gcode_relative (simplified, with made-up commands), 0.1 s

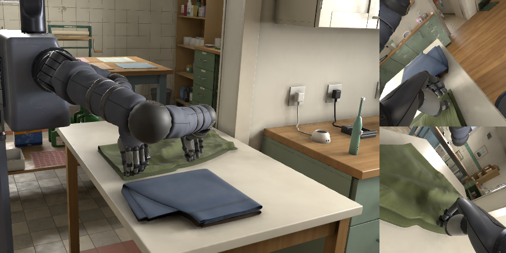R 469 -244 22, 22 12 -97, 15 98 15, 0, tips 12 49 122, 21 45 124, 2 49 126, -13 47 122, -28 49 109. L 239 -263 27, 0 2 -100, 8 100 2, 16, tips 15 -31 124, 21 -63 125, 4 -62 125, -12 -62 122, -28 -63 110. Base. Camera -237 -1320 502, 52 81 -28, 85 -53 5

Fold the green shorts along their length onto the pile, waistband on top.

T1 G91 G1 X-0.4 Y0.5 Z0.4
T1 M100 (thumb) -0.8 -1.9 2.0
T1 M100 (index) -0.1 2.2 0.7
T2 G91 G1 X-0.2 Y-1.5 Z0.3 A-0.3 B0.0 C0.0 S23.6
T2 M100 (little) 0.5 -1.4 0.0
